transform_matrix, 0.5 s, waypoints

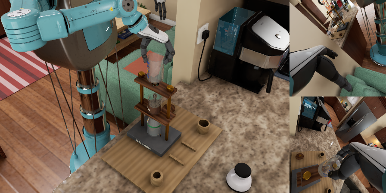R 471 -181 416, 1 -2 -100, 90 44 -1, 52, tips 15 11 124, 21 78 125, 4 79 126. L 200 510 244, 0 0 -100, -64 77 0, 96, tips 15 12 123, 21 -106 124, 4 -106 125. Base. Camera 772 -912 938, -32 68 -66, 91 42 -1
right matrix: -0.441 0.898 0.006 0.471 0.897 0.441 -0.024 -0.181 -0.024 -0.006 -1.000 0.416; gripper: 0.052; thumb: 0.015 0.011 0.124; index: 0.021 0.078 0.125; middle: 0.004 0.079 0.126
left matrix: -0.766 -0.642 -0.002 0.200 -0.642 0.766 0.001 0.510 0.001 0.002 -1.000 0.244; gripper: 0.096; thumb: 0.015 0.012 0.123; index: 0.021 -0.106 0.124; middle: 0.004 -0.106 0.125
base: 0.000 0.000 0.000

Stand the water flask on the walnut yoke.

right matrix: -0.440 0.898 0.005 0.472 0.898 0.440 -0.024 -0.181 -0.024 -0.006 -1.000 0.404; gripper: 0.037; thumb: 0.017 0.038 0.119; index: 0.020 0.061 0.122; middle: 0.004 0.067 0.123
left matrix: -0.767 -0.642 -0.002 0.200 -0.642 0.767 0.001 0.510 0.001 0.002 -1.000 0.244
